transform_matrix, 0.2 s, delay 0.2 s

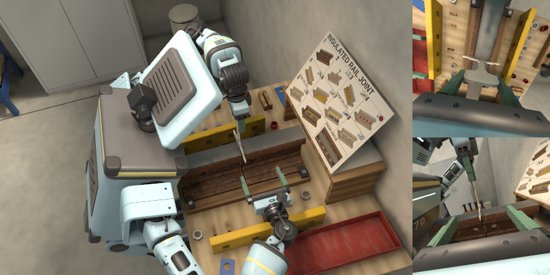R 418 -181 276, 0 100 0, 100 0 0, 110. L 401 1 359, 0 -1 -100, 0 100 -1, 72. Base. Camera 216 -765 1316, 5 61 -79, 96 -24 -12
right matrix: 0.002 1.000 0.000 0.418 -0.003 0.000 1.000 -0.181 1.000 -0.002 0.003 0.276; gripper: 0.110
left matrix: -1.000 0.001 0.001 0.401 0.001 1.000 -0.006 0.001 -0.001 -0.006 -1.000 0.359; gripper: 0.072
base: 0.000 0.000 0.000

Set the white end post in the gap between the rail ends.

left matrix: -1.000 0.001 0.001 0.401 0.001 1.000 -0.006 0.001 -0.001 -0.006 -1.000 0.351; gripper: 0.058
